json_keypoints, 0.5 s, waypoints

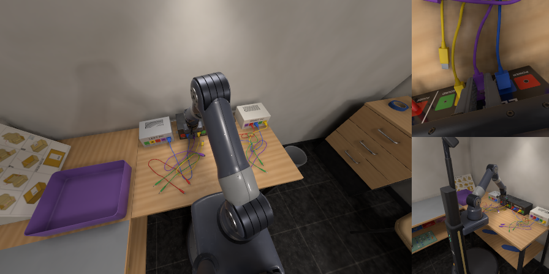R 575 105 53, 14 0 -99, -1 100 0, 15. Base. Head -12 53. Camera 14 139 770, 59 -12 -80, -20 -98 0
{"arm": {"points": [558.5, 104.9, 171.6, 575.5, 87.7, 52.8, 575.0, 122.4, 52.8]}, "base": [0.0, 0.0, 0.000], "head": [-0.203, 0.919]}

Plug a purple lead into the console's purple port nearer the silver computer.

{"arm": {"points": [570.4, 105.2, 171.8, 586.3, 94.4, 53.0, 586.0, 114.9, 52.8]}, "base": [0.3, 0.0, 0.000], "head": [-0.206, 0.919]}
